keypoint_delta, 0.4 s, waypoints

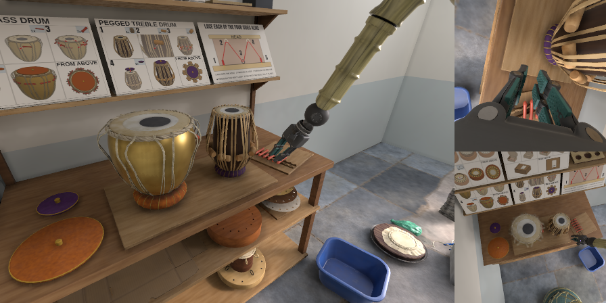R 218 457 858, -50 84 20, -47 -46 75, 21. Base. Camera 581, 0 46 89, 100 -1 0

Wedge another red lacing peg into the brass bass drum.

R526537568549513528533514516
